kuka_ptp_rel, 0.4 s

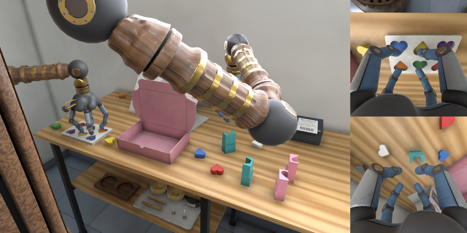R joints 60 52 -79 103 54 -106 -56, 650 -336 946, 0 0 -100, 0 100 0, 55, tips 0 -38 179, 37 0 179, 0 37 179, -37 0 179. L joints 80 57 -117 128 48 -92 11, 443 275 846, 0 0 -100, -72 70 0, 70, tips 0 45 179, 44 0 179, 0 -44 179, -44 0 179. Torso joints 427. Base. Camera -242 -589 1425, 76 44 -47, 48 -87 -4

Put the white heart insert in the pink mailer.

R: GRIP(55.6)
L: PTP_REL {A1 0.35, A2 -0.70, A3 -2.04, A4 -2.20, A5 -1.71, A6 2.21, A7 -0.84}
L: GRIP(69.9)
